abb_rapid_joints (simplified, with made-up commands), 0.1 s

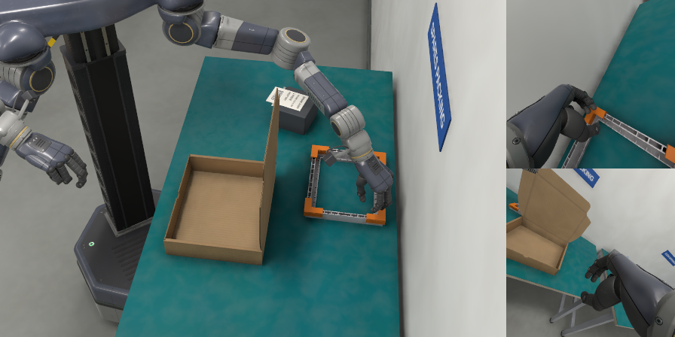R joints 68 49 -34 128 83 -102 -6, 374 -220 283, 20 17 -97, 74 62 26, 27, tips 15 26 124, 23 67 125, 6 68 125, -10 40 66, -21 39 60. L joints 55 73 -86 56 60 -48 22, 641 454 69, 0 0 -100, -96 -28 0, 26, tips 15 -26 124, 24 -67 126, 6 -67 126, -10 -40 66, -21 -39 60. Torso joints 553. Base. Camera 1366 -324 1295, -59 34 -73, 50 86 0
T_ROB_R: MoveAbsJ [67.8,48.7,-34.4,128.5,82.9,-101.8,-5.7], v10, fine, tool0;
T_ROB_R: g_MoveTo 26.7;
T_ROB_R: Set_thumb [15.0,25.9,124.3];
T_ROB_R: Set_index [23.4,67.5,125.2];
T_ROB_R: Set_middle [5.9,67.7,125.1];
T_ROB_R: Set_ring [-9.7,40.2,65.6];
T_ROB_R: Set_little [-21.3,38.6,59.9];
T_ROB_L: MoveAbsJ [55.4,73.2,-86.1,55.7,60.2,-48.4,22.4], v10, fine, tool0;
T_ROB_L: g_MoveTo 26.0;
T_ROB_L: Set_thumb [15.0,-26.2,124.4];
T_ROB_L: Set_index [24.2,-67.0,125.8];
T_ROB_L: Set_middle [6.2,-67.4,125.8];
T_ROB_L: Set_ring [-9.9,-40.3,66.1];
T_ROB_L: Set_little [-21.5,-39.3,59.7];
Set_torso [552.5];
Set_base [0.0,0.0,0.0];

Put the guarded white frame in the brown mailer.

T_ROB_R: MoveAbsJ [67.8,48.8,-34.3,128.5,82.9,-101.9,-5.7], v10, fine, tool0;
T_ROB_R: g_MoveTo 26.4;
T_ROB_R: Set_thumb [15.0,26.0,124.3];
T_ROB_R: Set_ring [-9.7,40.3,65.6];
T_ROB_R: Set_little [-20.9,39.1,59.5];
T_ROB_L: MoveAbsJ [56.8,73.2,-85.9,55.9,68.0,-47.0,9.3], v60, fine, tool0;
T_ROB_L: Set_thumb [14.9,-26.3,124.4];
T_ROB_L: Set_index [23.7,-67.5,125.8];
T_ROB_L: Set_middle [6.2,-67.3,125.8];
T_ROB_L: Set_ring [-9.9,-40.3,65.3];
T_ROB_L: Set_little [-20.8,-39.4,59.3];
Set_base [0.1,-0.1,0.0];
